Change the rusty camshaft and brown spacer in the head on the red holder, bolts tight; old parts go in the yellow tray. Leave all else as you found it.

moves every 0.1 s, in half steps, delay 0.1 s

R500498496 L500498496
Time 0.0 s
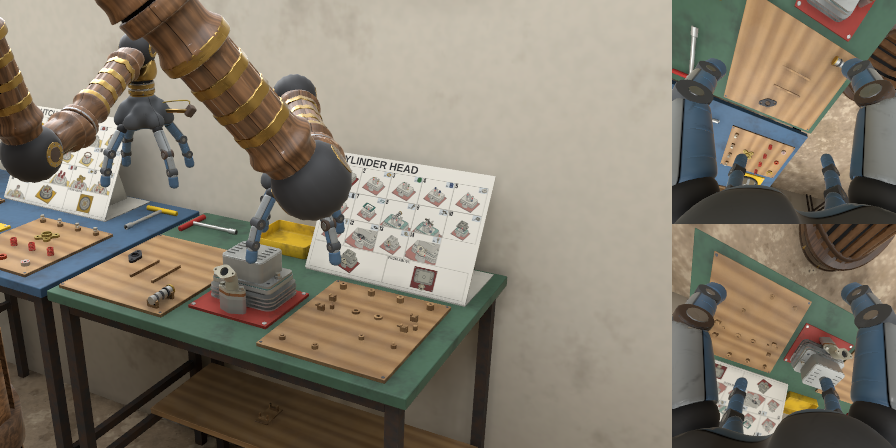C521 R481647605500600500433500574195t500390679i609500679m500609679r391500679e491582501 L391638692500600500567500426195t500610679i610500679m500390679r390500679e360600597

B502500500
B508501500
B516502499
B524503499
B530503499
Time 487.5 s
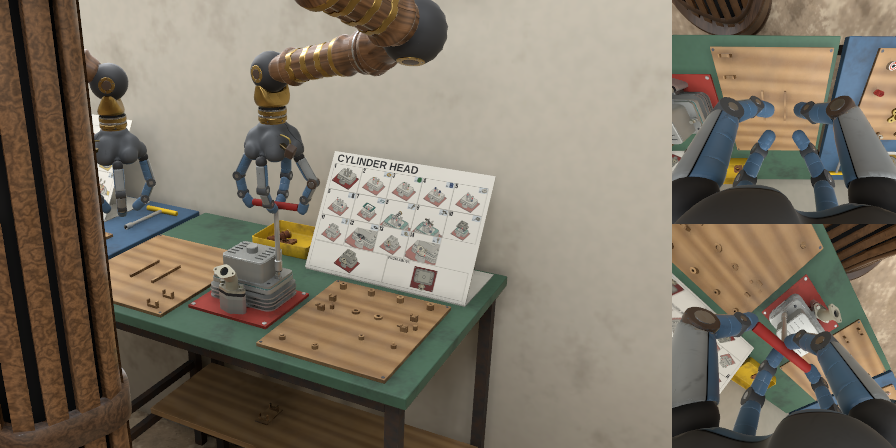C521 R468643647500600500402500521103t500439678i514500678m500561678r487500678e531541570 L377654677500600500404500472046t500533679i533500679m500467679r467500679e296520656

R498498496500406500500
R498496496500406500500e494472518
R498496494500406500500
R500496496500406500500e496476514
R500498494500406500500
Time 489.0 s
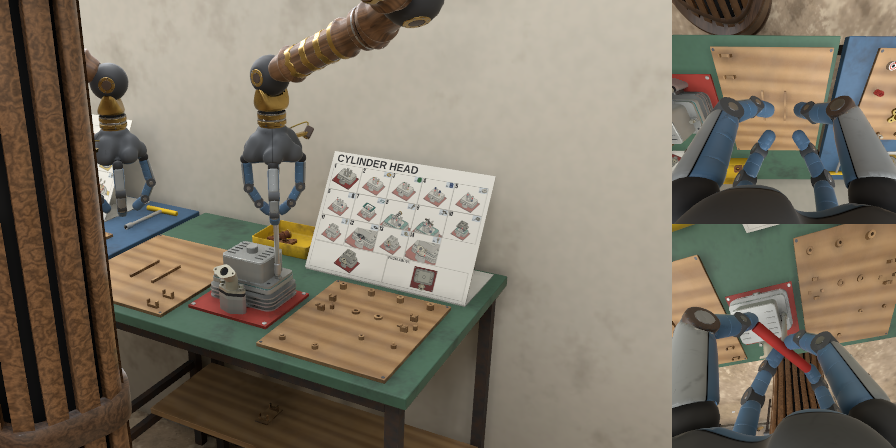C521 R468645646500600500506500400103t500439678i514500678m500561678r487500678e530528576 L377654676500600500404500472046t500533679i533500679m500467679r467500679e296520656

hold
R500498498502540500500e496508500
R500498498502582500500
R500498498500596500500e498524492
R500498498500596500500
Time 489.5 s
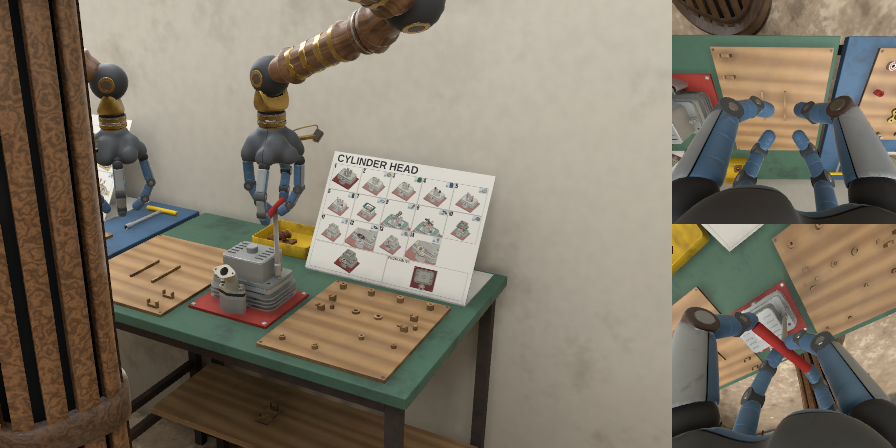C521 R468645646500600500458500409103t500439678i514500678m500562678r487500678e531531575 L377654676500600500404500472046t500533679i533500679m500467679r467500679e296520656

R500498498502596500500e498524492
R500498498502596500500
R500498498500596500500e496524492
R502498498500596500500
R502498498500596500500e494526492
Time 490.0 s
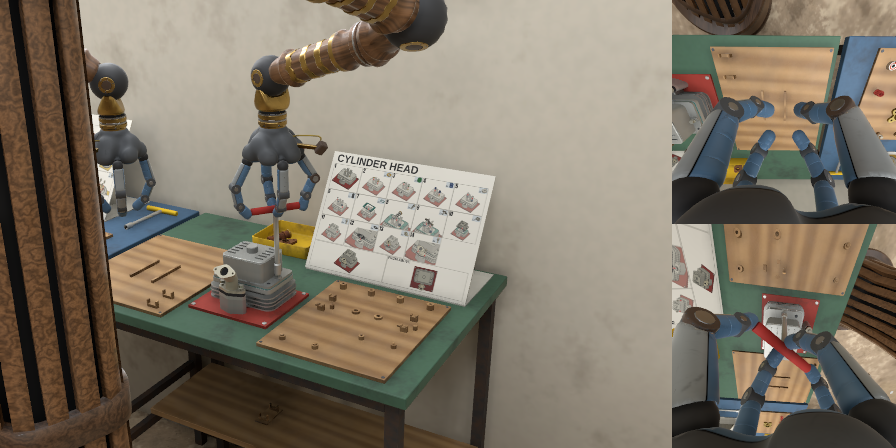C521 R468645646500600500402500479103t500439678i514500678m500562678r487500678e531538571 L377654676500600500404500472046t500533679i533500679m500467679r467500679e296520656

R502498498500596500500
R502498498502596500500e494528490
R502498496502596500500
R500498496500596500500e492532488
R500498496500596500500
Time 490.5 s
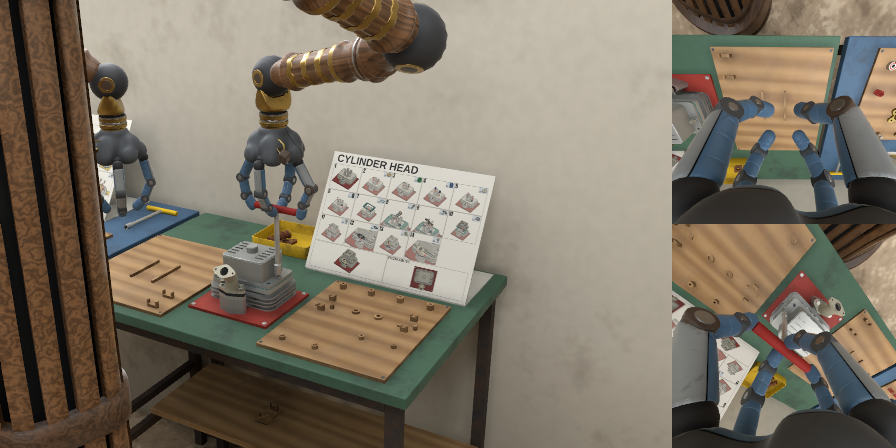C521 R468645646500600500425500566103t500439678i514500678m500562678r487500678e530546567 L377654676500600500404500472046t500533679i533500679m500467679r467500679e296520656

R502498496500596500500e490532488
R502498496500596500500
R502498496502596500500e488534486
R500498494502598500500
R500498494502598500500e484538484
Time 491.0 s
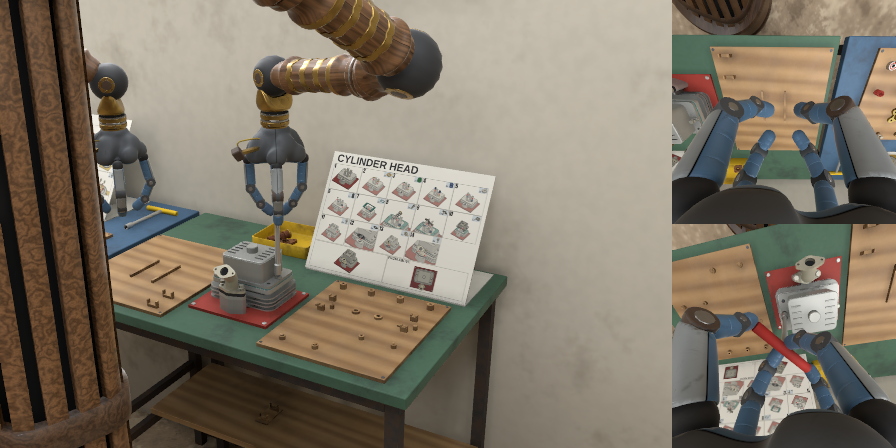C521 R469645646500600500509500600103t500439678i514500678m500562678r487500678e528556562 L377654677500600500404500472046t500533679i533500679m500467679r467500679e296520656

R500498494500600498500
R500498494500600498500e478540486
R498498496502600500500
R498498496502602500500e476538482
R500498494502602498500
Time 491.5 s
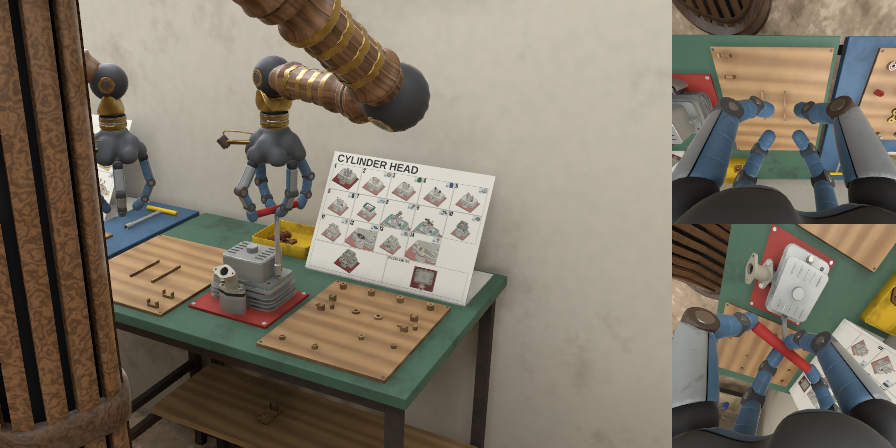C521 R469645646500600500588501548103t500439678i514500678m500562678r487500678e522568556 L377654677500600500404500472046t500533679i533500679m500467679r467500679e296520656

R498498494502600498500e470538486
R498498496500600498500
R498498496500602498500e462536489
R498498496502596498500
R498498496502552498500
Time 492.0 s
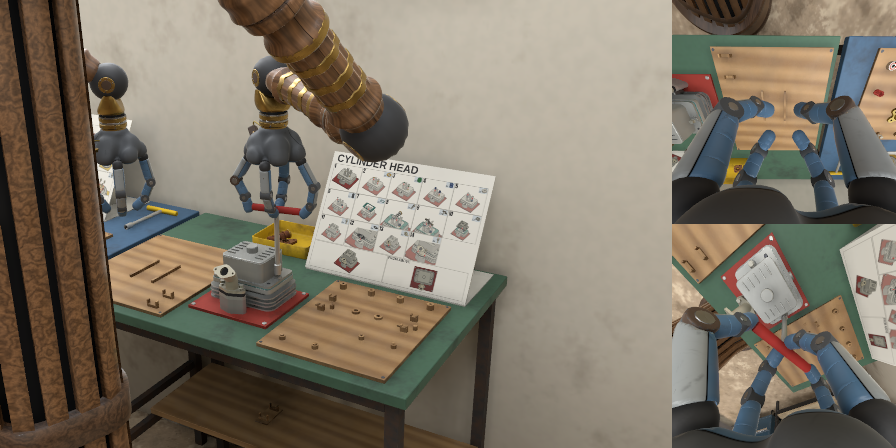C521 R468645646500600500589500455103t500439678i514500678m500562678r487500678e513579551 L377654677500600500404500472046t500533679i533500679m500467679r467500679e296520656

R500496496500504498500
R500490498500490498500e508486512
R500486496500488498500e510484512
R502488496500454498500e520476516
R502492498500414500500e530464522
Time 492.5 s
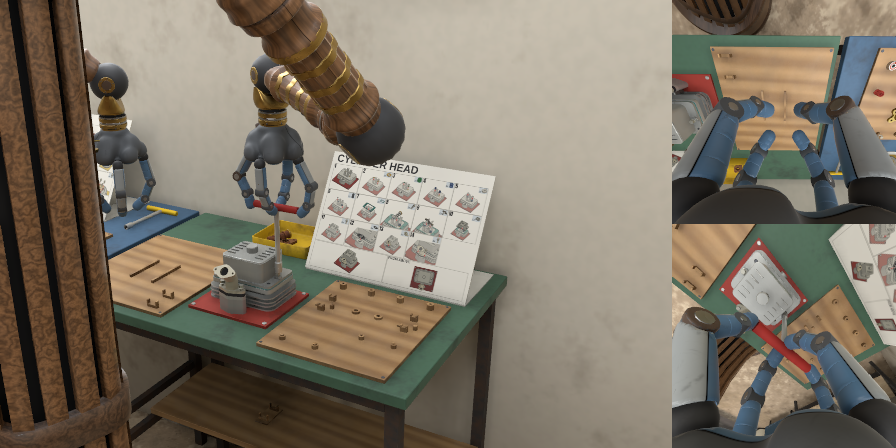C521 R468643645501600500595499468103t500439678i514500678m500562678r487500678e515577552 L377654677500600500404500472046t500533679i533500679m500467679r467500679e296520656

R502494498500398500500e532456524
R502496498498396500500
R502496498498398500500e528454526
R500496498498400502500
R502496498500400502500e522456524
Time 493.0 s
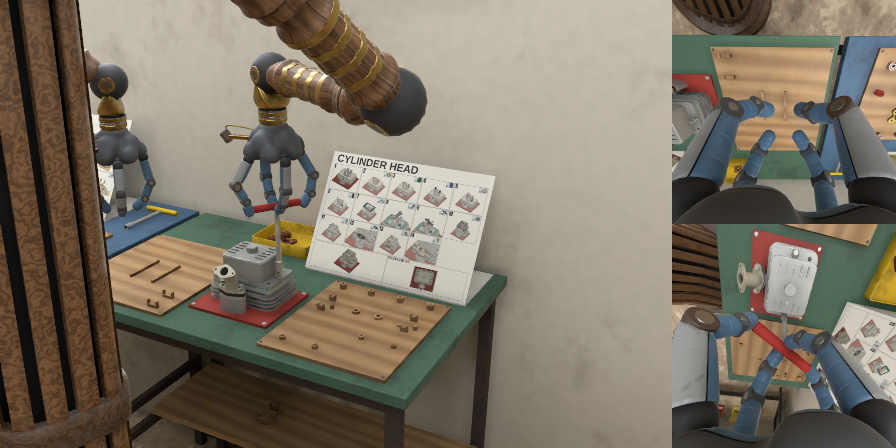C521 R469643646501600500579499561103t500439678i514500678m500562678r487500678e524565557 L377654676500600500404500472046t500533679i533500679m500467679r467500679e296520656

R500496500500400502500
R500496500500402500500e514456526
R500498498498402500500
R500496498498400500500e510458524
R498496498500400500500
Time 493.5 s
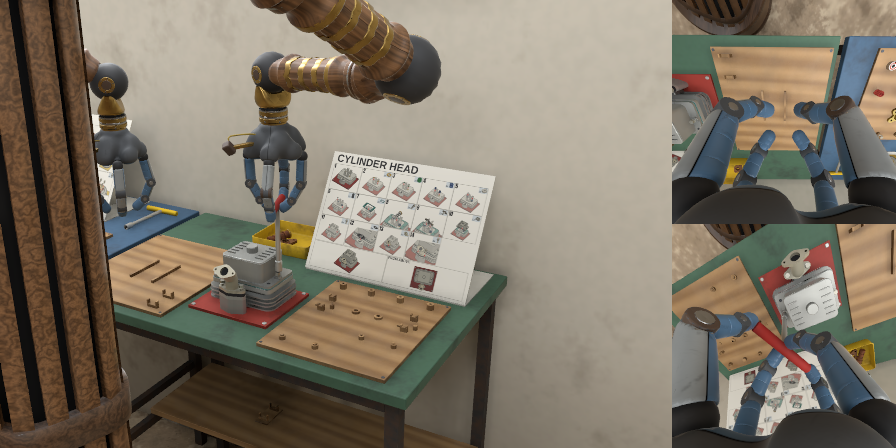C521 R469643646501600500495500600103t500439678i514500678m500562678r487500678e529554563 L377654676500600500404500472046t500533679i533500679m500467679r467500679e296520656

R500496500500402500500e508460522
R498498498498402500500
R498496498498402500500e502464522
R498496498500404502500
R500496498500404500500e500466520
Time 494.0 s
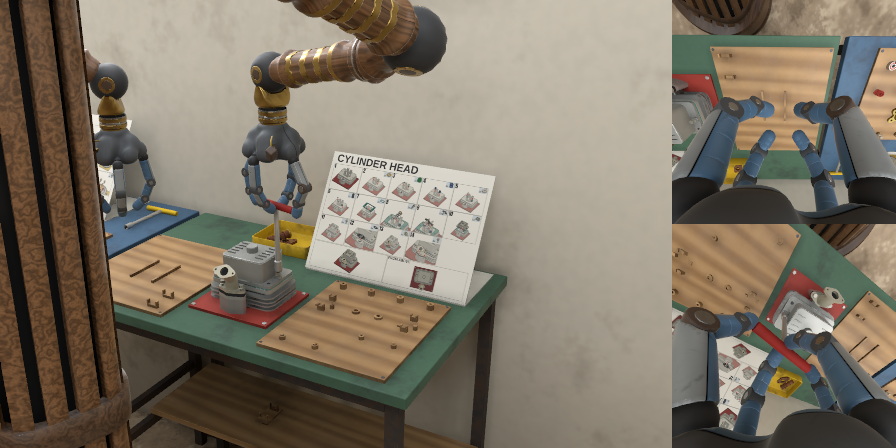C521 R468643647500600500416500554103t500439678i514500678m500562678r487500678e531544568 L377654677500600500404500472046t500533679i533500679m500467679r467500679e296520656

R498498496500406500500
R498496496500406500500e496470520
R498496496500406500500
R498496496500406500500e494470520
R498498494498406500500
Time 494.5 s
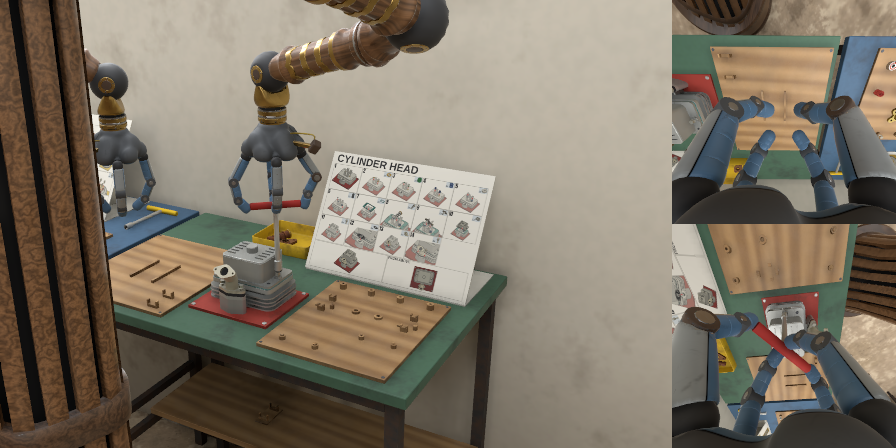C521 R468643646500600500406500466103t500439678i514500678m500562678r487500678e532535572 L377654676500600500404500472046t500533679i533500679m500467679r467500679e296520656

R500496496500406500500
R498498496500406500500e496478512
R500498494500406500500
R500496494500404500500e494476514
R500496494500404500500
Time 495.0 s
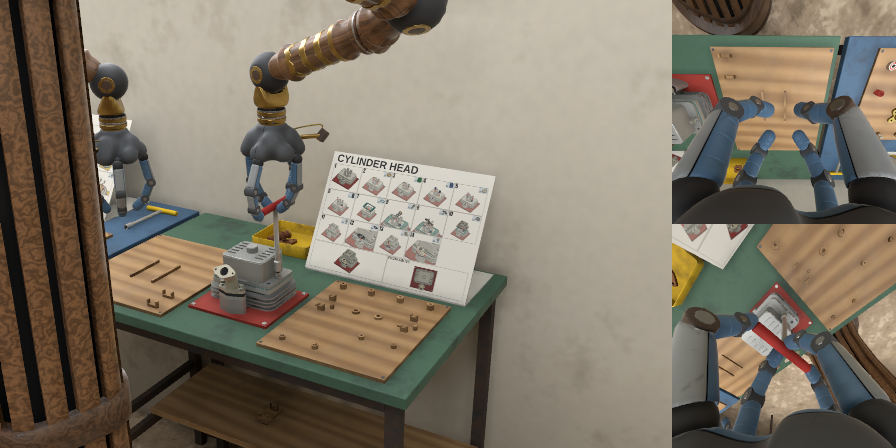C521 R468643646500600500470500404103t500439678i514500678m500562678r487500678e531529575 L377654676500600500404500472046t500533679i533500679m500467679r467500679e296520656

R500498496500422500500
R500500496500460500500e494492508
R500504496
R500508496
R500508496500500500500
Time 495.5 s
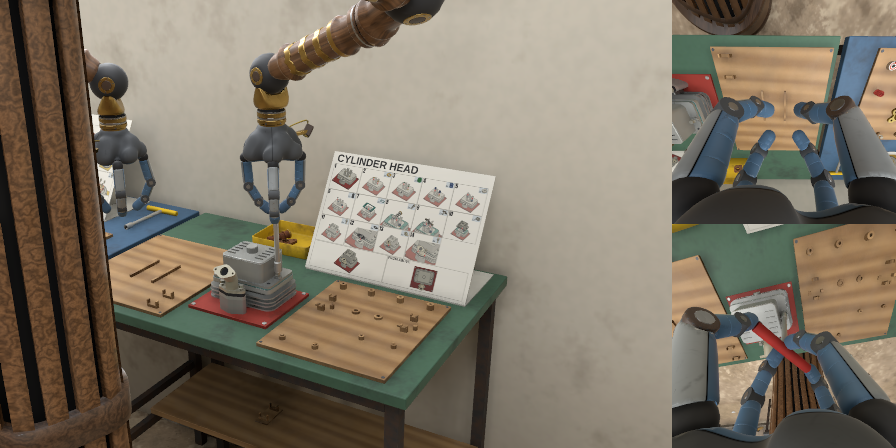C521 R468644646500600500506500400103t500439678i514500678m500562678r487500678e531527576 L377654677500600500404500472046t500533679i533500679m500467679r467500679e296520656

hold
hold
hold
R500498498500542500500
R500498498500582500500e498520494
R500498498502596500500
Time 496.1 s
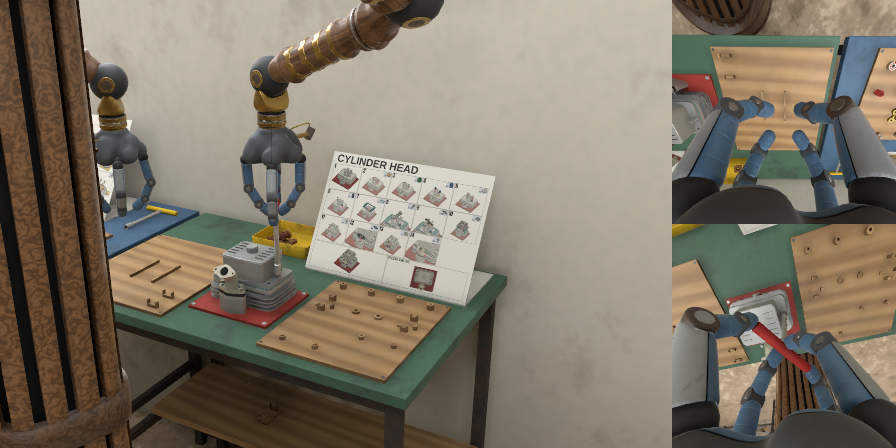C521 R468645646500600500485500401103t500439678i514500678m500562678r487500678e531530575 L377654677500600500404500472046t500533679i533500679m500467679r467500679e296520656

R500498498502596500500e498524492
R500498498500596500500
R502498498500596500500e496522494
R500498498502596500500
R500498498502596500500
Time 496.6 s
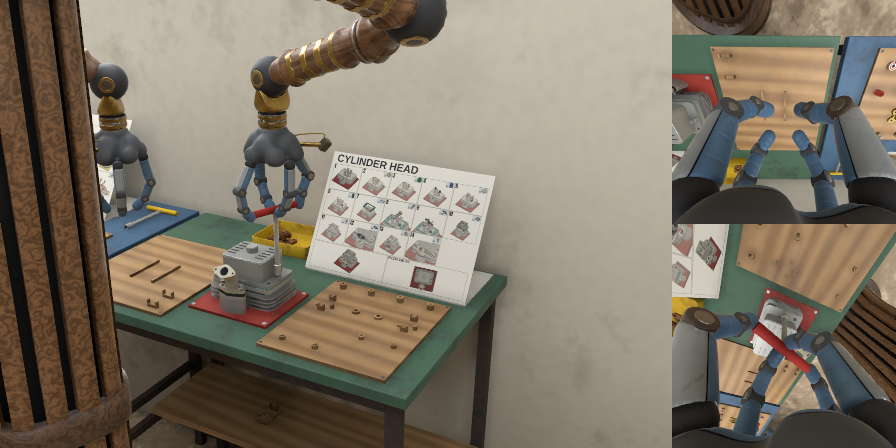C521 R468645646500600500412500453103t500439678i514500678m500562678r487500678e531536572 L377654676500600500404500472046t500533679i533500679m500467679r467500679e296520656

R502498498500596500500e496526490
R502498498500596500500
R502498498500596500500
R502498496500596500500e492530490
R502498496500596500500
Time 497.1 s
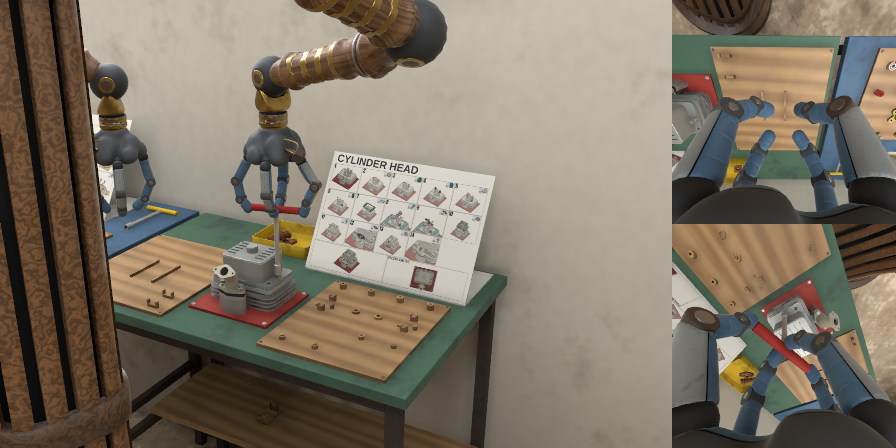C521 R468645647500600500410500543103t500439678i514500678m500562678r487500678e531545568 L377654676500600500404500472046t500533679i533500679m500467679r467500679e296520656

R500498496500596500500e490532488
R502498496502596498500
R502498496502596498500e488534486
R500498494500596500500
R500498494500596500500e486536486
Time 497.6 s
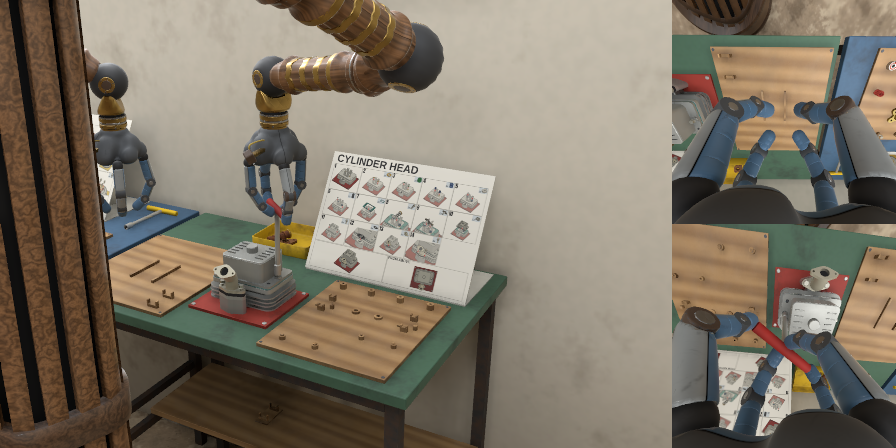C521 R469645646500600500481500598103t500439678i514500678m500562678r487500678e528555563 L377654676500600500404500472046t500533679i533500679m500467679r467500679e296520656

R500498496502598500500
R500498496502600500500e482538484
R500498494502600500500
R500498494500600498500e476538484
R498498496500602498500e474536486
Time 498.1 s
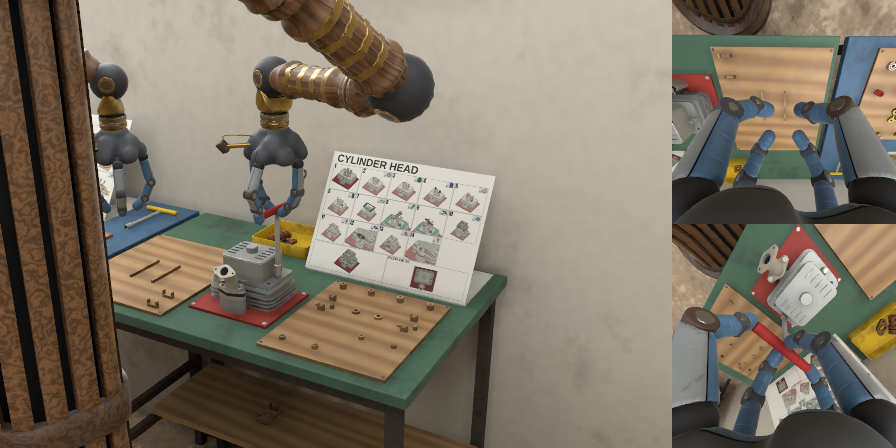C521 R469645646500600500569500572103t500439678i514500678m500562678r487500678e524566557 L377654676500600500404500472046t500533679i533500679m500467679r467500679e296520656

R498498496502602498500
R498498496502600498500e470538484
R498498496502600498500
R498498496502602498500e464536487
R498498494502596498500
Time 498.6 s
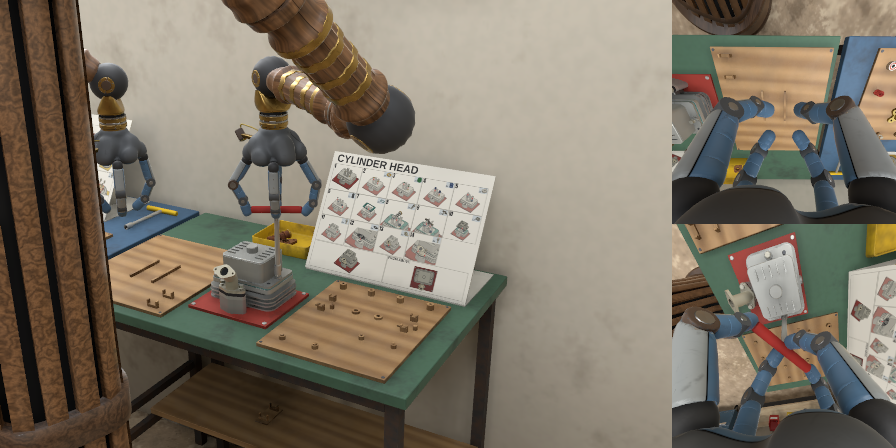C521 R468645646500600500598500482103t500439678i514500678m500562678r487500678e515577552 L377654677500600500404500472046t500533679i533500679m500467679r467500679e296520656

R500496496500552498500
R500494496500504498500t499529491m501458486r535500473
R500490498e508488510
R500486496500488498500e510486512
R502488496500452500500e518476516
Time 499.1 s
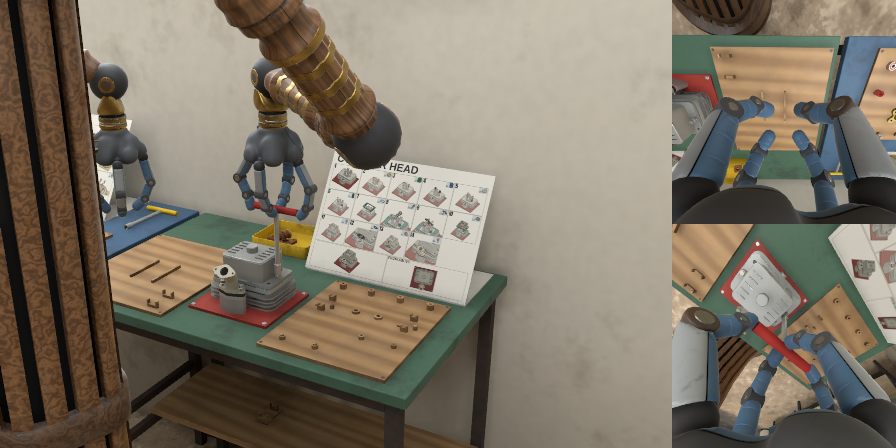C521 R468644646500600500589500454103t500439678i514500678m500562678r487500678e514579551 L377654677500600500404500472046t500533679i533500679m500467679r467500679e296520656

R502492498500414500500e530462522
R502494498500398500500e534454525
R502496498498396500500
R502498498498398500500e526456526
R500498498500400500500
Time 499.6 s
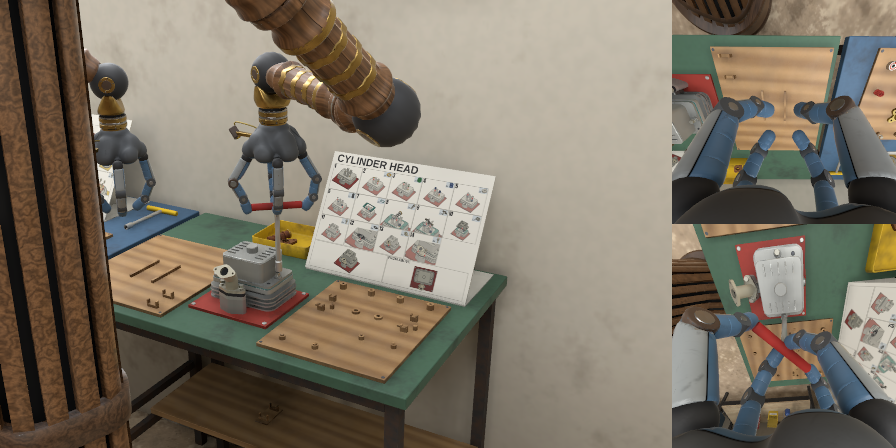C521 R469643646501600500593499536103t500439678i514500678m500562678r487500678e522568556 L377654677500600500404500472046t500533679i533500679m500467679r467500679e296520656

R500496498500400502500e522456524
R500496498498400502500
R500496500498402500500e514456526
R500496498500402500500
R500496500500402500500e512458524
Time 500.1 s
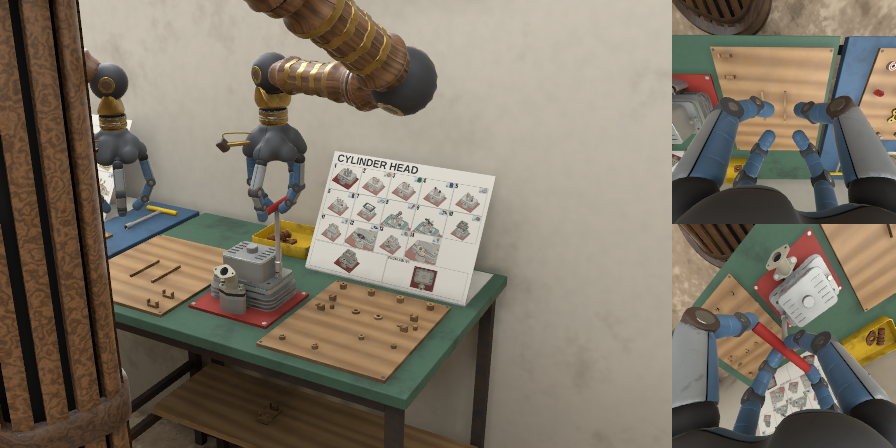C521 R469643646501600500523500597103t500439678i514500678m500562678r487500678e528557561 L377654676500600500404500472046t500533679i533500679m500467679r467500679e296520656

R500498498498402500500
R500496498498400500500e506460524
R498496498500400502500e506460522
R498496498500402502500
R498498498500404500500e500466520
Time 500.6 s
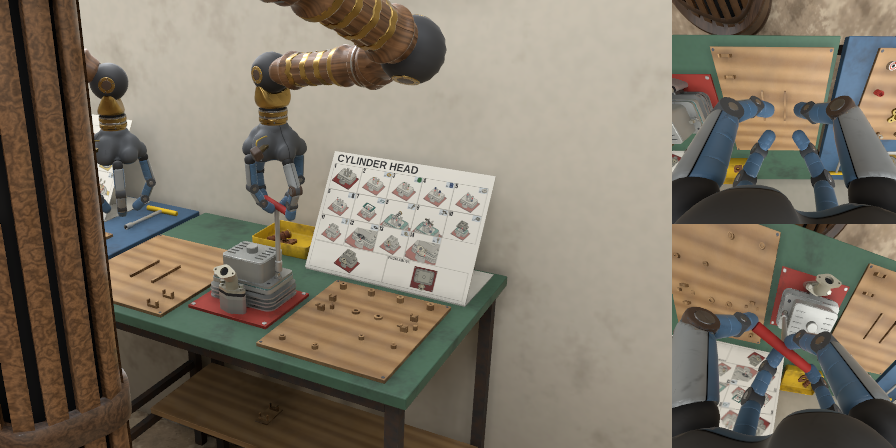C521 R468643646500600500434500575103t500439678i514500678m500562678r487500678e531546567 L377654677500600500404500472046t500533679i533500679m500467679r467500679e296520656

R498498498500406500500
R498496496500406500500e498468520
R498496496498404500500
R498496496500404500500
R498498496500406500500e496474516
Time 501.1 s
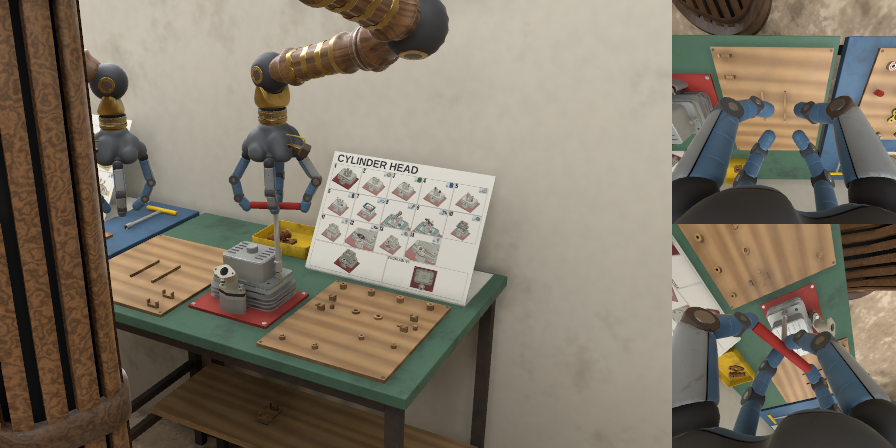C521 R468643647500600500400500492103t500439678i514500678m500562678r487500678e531538571 L377654676500600500404500472046t500533679i533500679m500467679r467500679e296520656

R500496494500406500500
R500496496500406500500e496472516
R498498494500406500500
R498496496500406500500e494478514
R500496496500406500500
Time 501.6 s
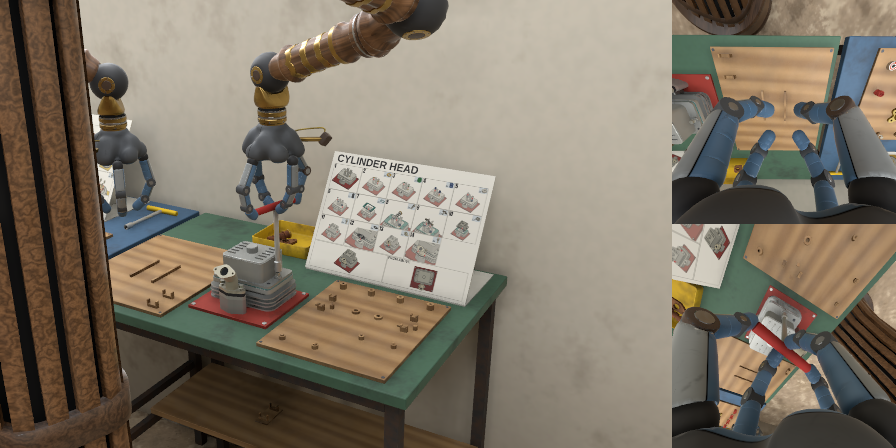C521 R468643646500600500446500416103t500439678i514500678m500562678r487500678e531530575 L377654676500600500404500472046t500533679i533500679m500467679r467500679e296520656

R502496496500406500500e494478514
R500498494500422500500
R500500496500458500500
R500504496
R500508496
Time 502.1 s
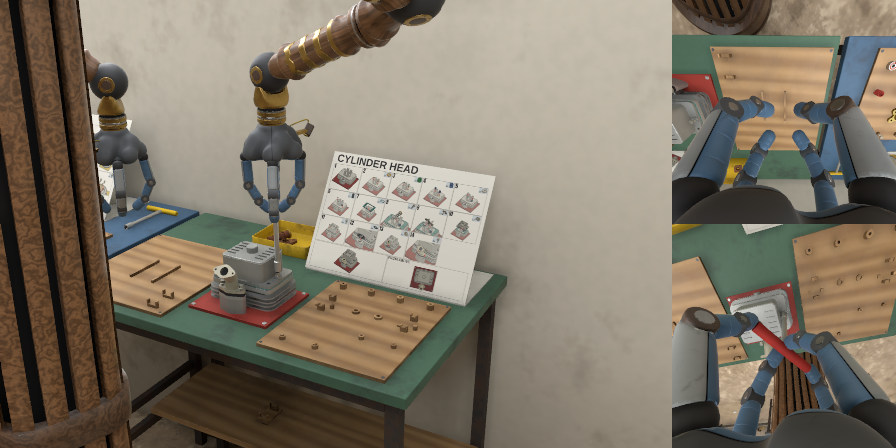C521 R468644646500600500508500400103t500439678i514500678m500562678r487500678e531527576 L377654677500600500404500472046t500533679i533500679m500467679r467500679e296520656

R500508496
hold
hold
hold
R500498498500542500500e496506500
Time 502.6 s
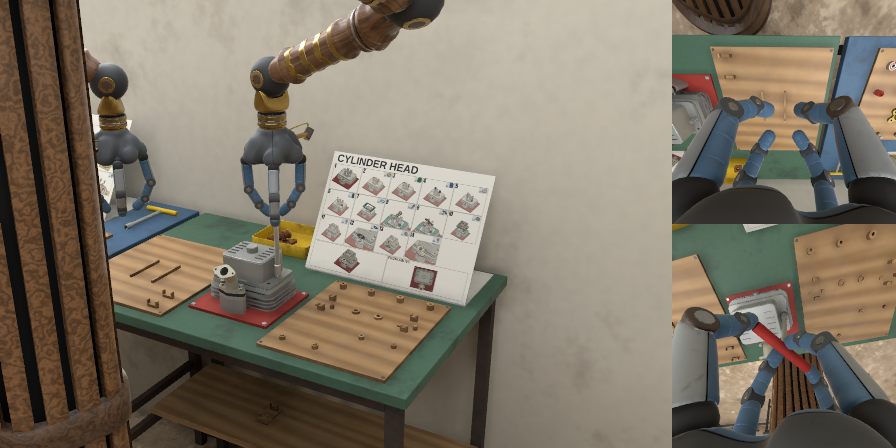C521 R468645646500600500507500400103t500439678i515500678m500562678r487500678e530528576 L377654677500600500404500472046t500533679i533500679m500467679r467500679e296520656

R500498498500582500500
R500498498502596500500e498524492
R500498498502596500500
R500498498500596500500e498522492
R502498498500596500500
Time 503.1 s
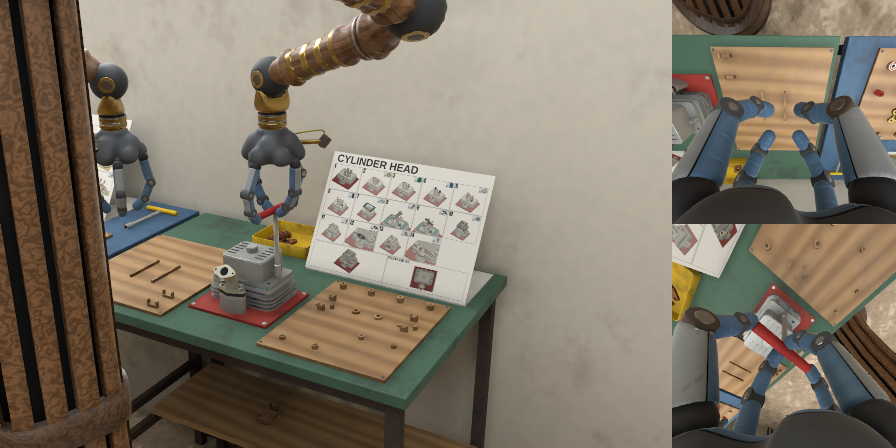C521 R468645646500600500428500431103t500439678i515500678m500562678r487500678e531534573 L377654676500600500404500472046t500533679i533500679m500467679r467500679e296520656

R500498498500596500500
R500498498500596500500e494526492
R502498498500596498500
R502498498500596498500
R502498496502596500500e496530488
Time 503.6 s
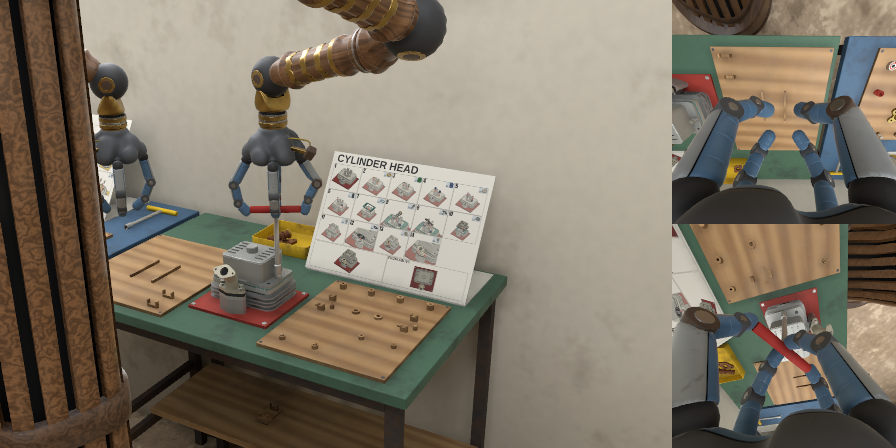C521 R468645647500600500401500516103t500439678i515500678m500562678r487500678e531542569 L377654677500600500404500472046t500533679i533500679m500467679r467500679e296520656

R502498496502596500500
R502498496500596500500e492530490
R502498496500596500500
R502498496500596498500
R500498496500598498500e486534488
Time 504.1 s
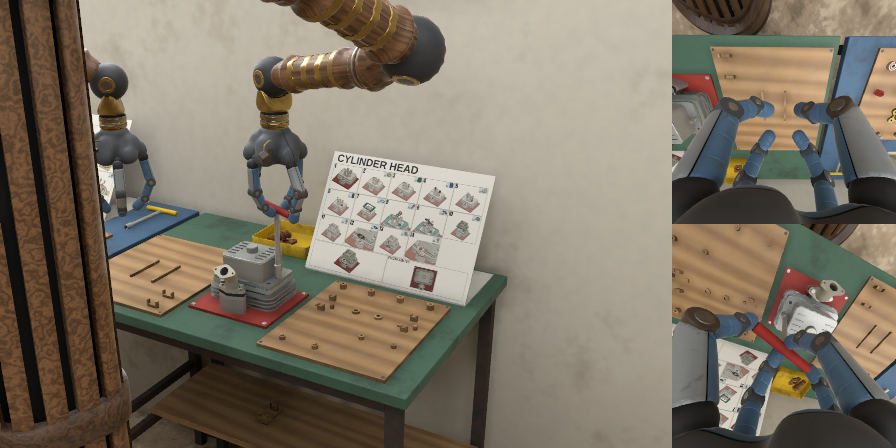C521 R469645646500600500454500589103t500439678i514500678m500562678r487500678e530551564 L377654677500600500404500472046t500533679i533500679m500467679r467500679e296520656

R500498494502598500500
R500498494502600500500e486536484
R500498496500600500500
R500498496500600500500e478536486
R500498494502602498500
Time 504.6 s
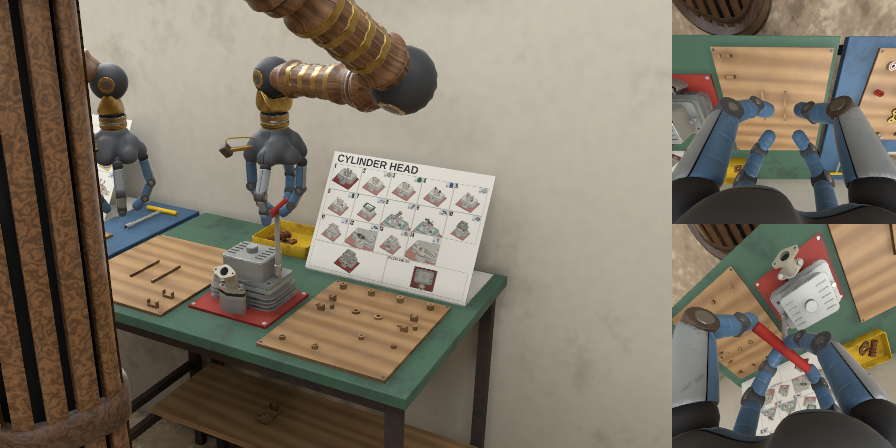C521 R469645646500600500547500588103t500439678i515500678m500562678r487500678e526562559 L377654676500600500404500472046t500533679i533500679m500467679r467500679e296520656

R498498494502602498500e476540484
R498498496502600500500
R500498496500600500500e472538486
R500498496500600498500
R498498496502600498500e466536487
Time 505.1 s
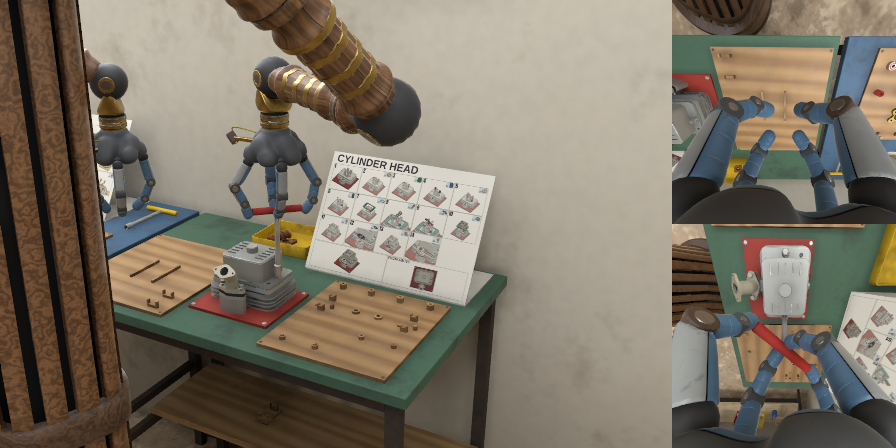C521 R468645646500600499600500510103t500439678i514500678m500562678r487500678e518574554 L377654676500600500404500472046t500533679i533500679m500467679r467500679e296520656

R498498496502604498500
R498498496502594498500e466530491
hold
R500494496500500498500
R500490496
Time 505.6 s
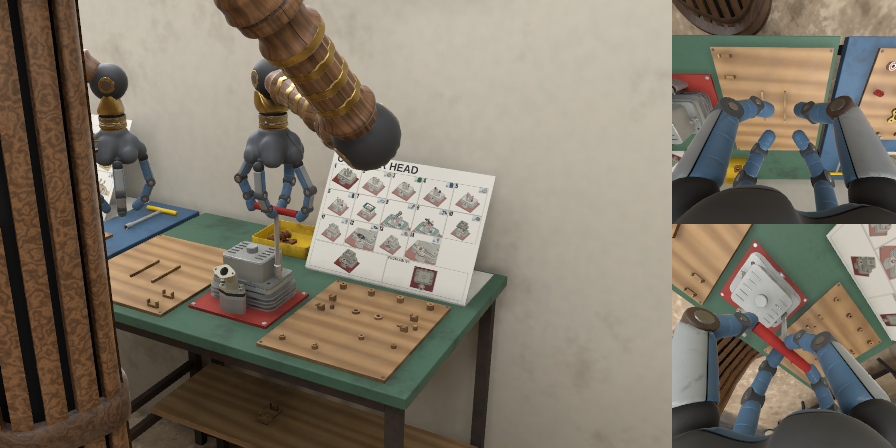C521 R468645645500600500588500453103t500439678i515500678m500562678r487500678e513580551 L377654676500600500404500472046t500533679i533500679m500467679r467500679e296520656

R500486496500486498500
R500488496500450498500
R502492498500412500500e532460522
R502496498500396500500e538452525
R504496498500396500500
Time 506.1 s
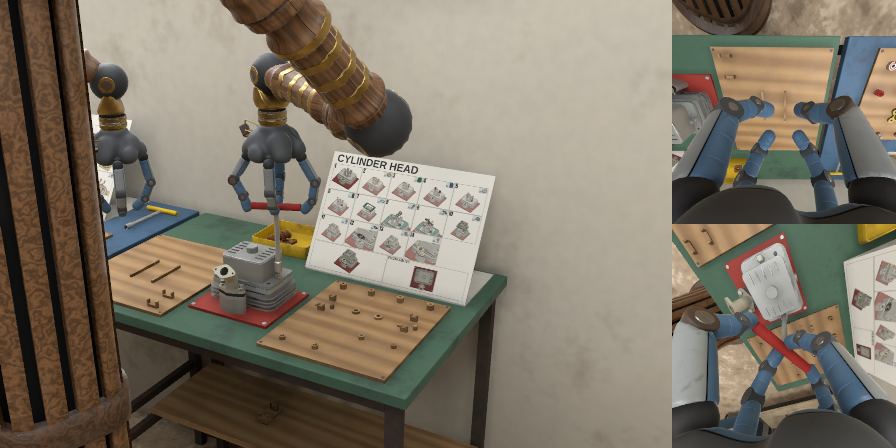C521 R468643646501600500600499509103t500439678i514500678m500562678r487500678e519573554 L377654676500600500404500472046t500533679i533500679m500467679r467500679e296520656

R502496498498398500500e526456524
R500496498498400500500
R500496500498400502500e522456526
R500498500498402502500
R502496500500402500500e518456524
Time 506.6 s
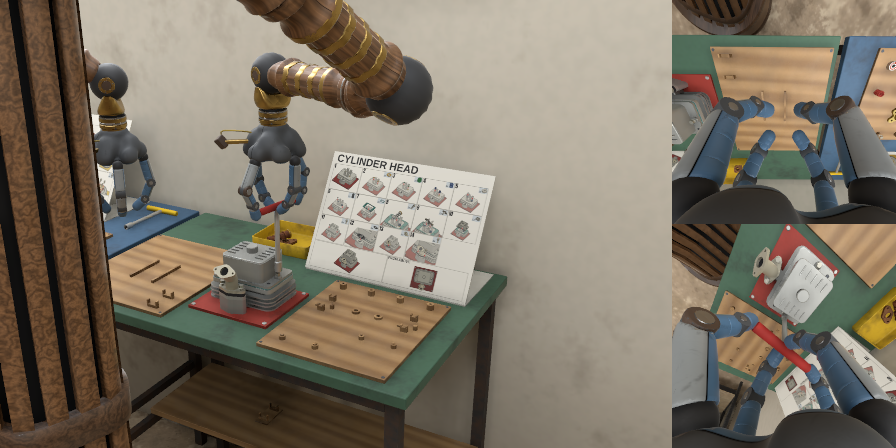C521 R469643646501600500549500587103t500439678i514500678m500562678r487500678e526561559 L377654676500600500404500472046t500533679i533500679m500467679r467500679e296520656

R500496498500400500500
R500496498500400500500e512456524
R498498498498402500500
R500496498498402500500e506460524
R498496498498400502500
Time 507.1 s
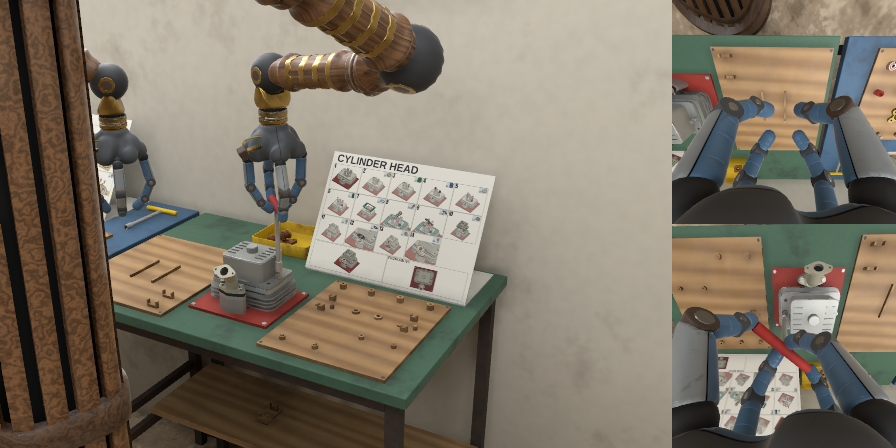C521 R469643646501600500456500590103t500439678i514500678m500562678r487500678e530550565 L377654676500600500404500472046t500533679i533500679m500467679r467500679e296520656

R498496498500402502500e504464520
R498498498500404500500
R500496496500406500500
R498496496500406500500e500468518
R498496496500406500500
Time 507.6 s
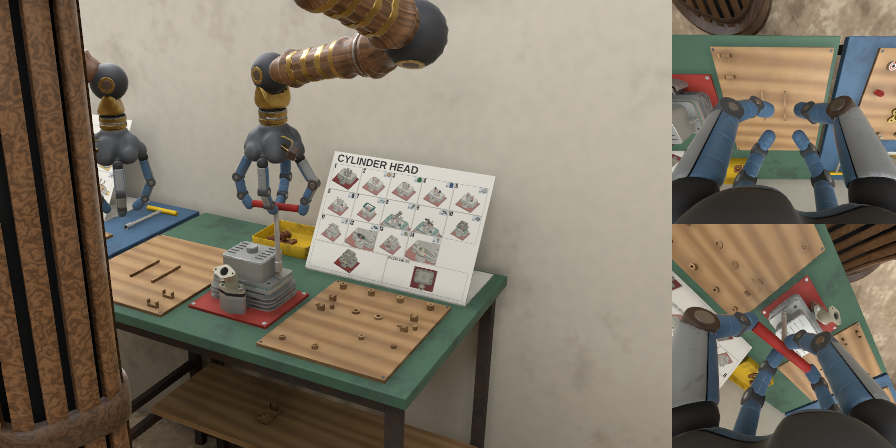C521 R468643646500600500402500518103t500439678i515500678m500562678r487500678e532541569 L377654676500600500404500472046t500533679i533500679m500467679r467500679e296520656

R498496496500404500500e496470520
R498498496500404500500
R500496496500406500500e496472516
R500496494498406500500
R500496496500406500500
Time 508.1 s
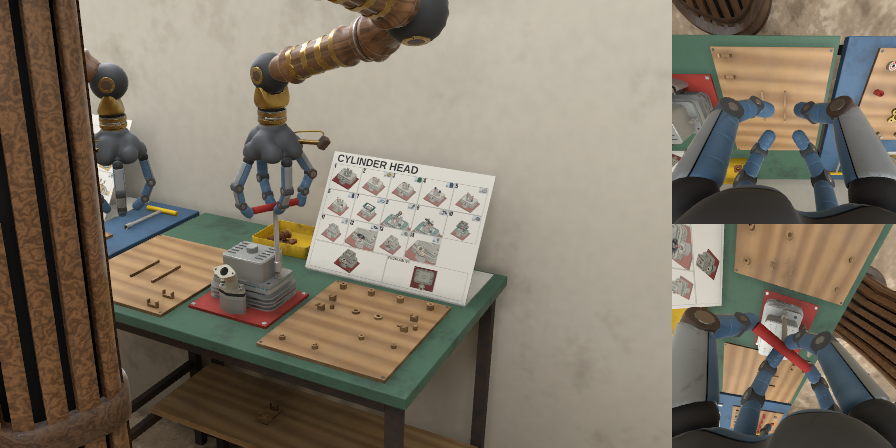C521 R468643646500600500426500432103t500439678i515500678m500562678r487500678e531533573 L377654677500600500404500472046t500533679i533500679m500467679r467500679e296520656

R498498496500406500500e494478514
R500498494500406500500
R500496496500406500500e494476514
R500498496500424500500
R500500496500462500500
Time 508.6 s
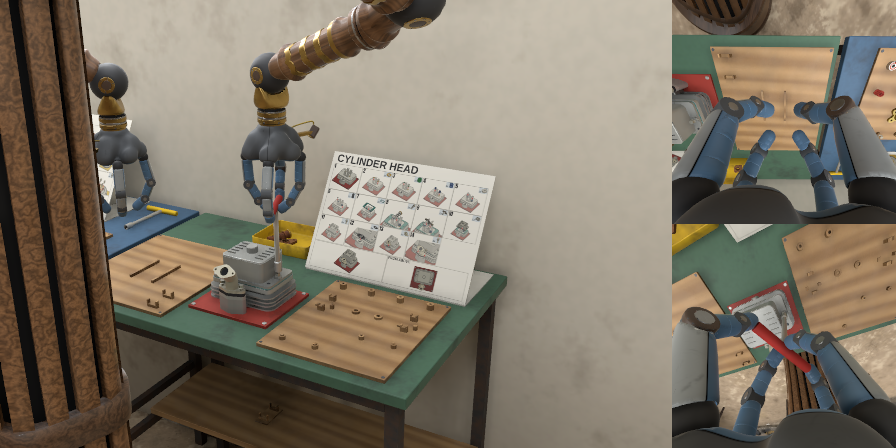C521 R468643646501600500503500400103t500439678i515500678m500562678r487500678e531527576 L377654677500600500404500472046t500533679i533500679m500467679r467500679e296520656

R500506496
R500508496
R500506496
R500502496
Rt499529492m500458486r536500473
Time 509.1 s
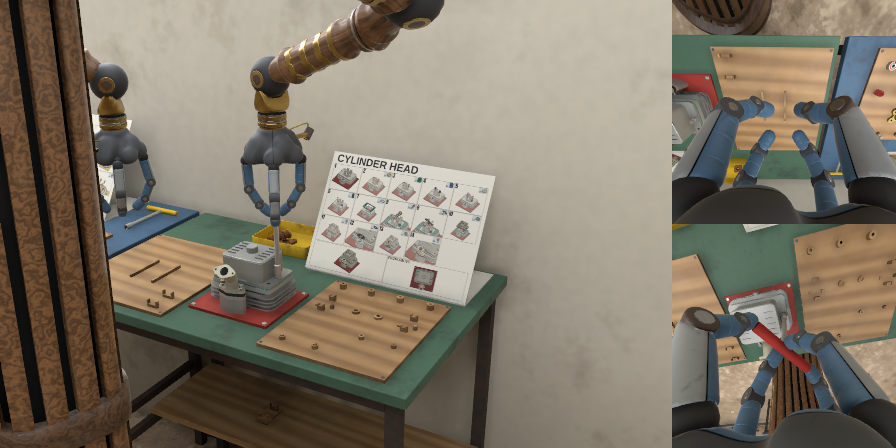C521 R468645646500600500507500400103t500439678i515500678m500562678r487500678e530528576 L377654676500600500404500472046t500533679i533500679m500467679r467500679e296520656

hold
hold
R500498498500540500500e496508500
R500498498500580500500
R500498498500594500500e498522492
R500498498502596500500
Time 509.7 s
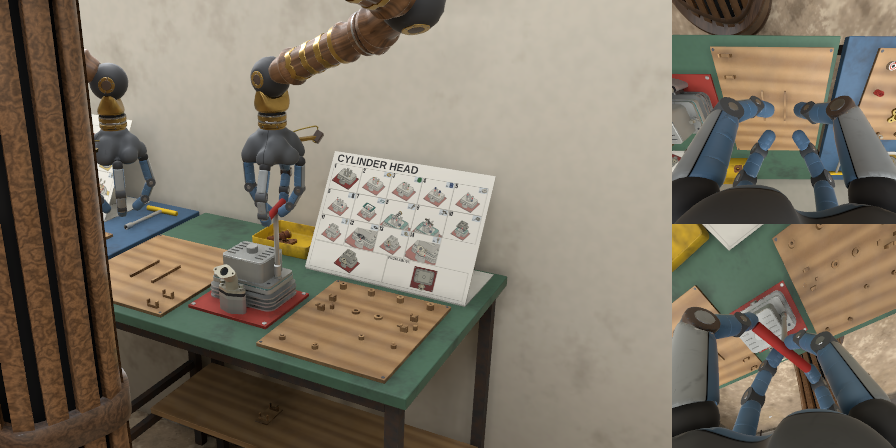C521 R468645646500600500460500409103t500439678i515500678m500562678r487500678e531531575 L377654676500600500404500472046t500533679i533500679m500467679r467500679e296520656

R500498498502598500500e496524494
R500498498500598500500
R500498498500598500500
R502498498500598500500e494528492
R502498498500596500500
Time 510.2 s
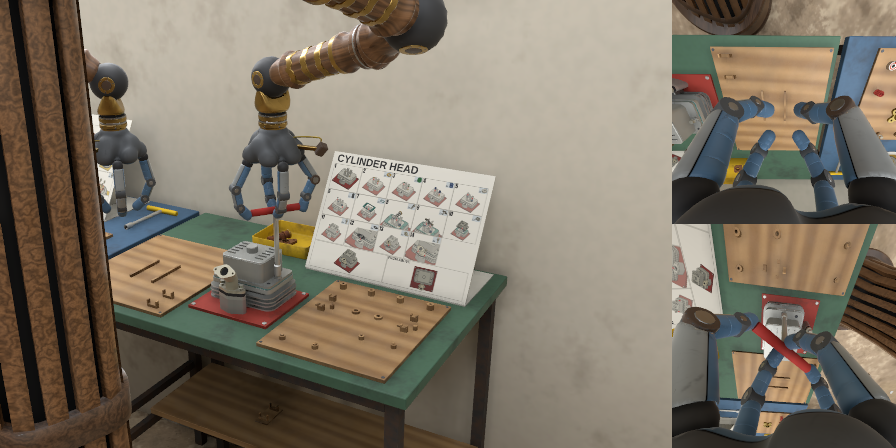C521 R468645646500600500402500480103t500439678i515500678m500562678r487500678e531539571 L377654676500600500404500472046t500533679i533500679m500467679r467500679e296520656

R502498498500596500500e494528490
R502498496500596498500
R502498496500596498500e492530490
R502498496502598498500
R502498496502598500500e492532486
